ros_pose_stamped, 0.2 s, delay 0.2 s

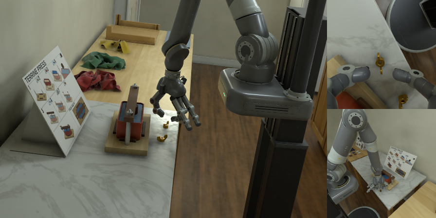R 335 -120 883, 0 0 -100, -77 64 0, 37, tips 0 -31 158, 30 124 157, 0 29 160, -30 125 157. Base. Camera 499 1676 1654, -7 -92 -38, -99 4 11
pose: {position: {x: 0.3347, y: -0.1203, z: 0.8832}, orientation: {x: -0.426, y: 0.905, z: 0.000, w: 0.001}}
gripper: {position: 0.0366}
thumb: {thumb_x: 0.0000, thumb_y: -0.0310, thumb_z: 0.1576}
index: {index_x: 0.0303, index_y: 0.1244, index_z: 0.1569}
middle: {middle_x: 0.0000, middle_y: 0.0289, middle_z: 0.1601}
ring: {ring_x: -0.0303, ring_y: 0.1248, ring_z: 0.1568}
base: {forward: 0.0000, left: 0.0000, turn_left: 0.000}

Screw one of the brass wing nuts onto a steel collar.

pose: {position: {x: 0.3354, y: -0.1213, z: 0.8644}, orientation: {x: -0.425, y: 0.905, z: 0.000, w: 0.000}}
gripper: {position: 0.0275}
thumb: {thumb_x: 0.0000, thumb_y: -0.0260, thumb_z: 0.1576}
index: {index_x: 0.0303, index_y: 0.1251, index_z: 0.1573}
middle: {middle_x: 0.0000, middle_y: 0.0239, middle_z: 0.1601}
ring: {ring_x: -0.0303, ring_y: 0.1247, ring_z: 0.1570}
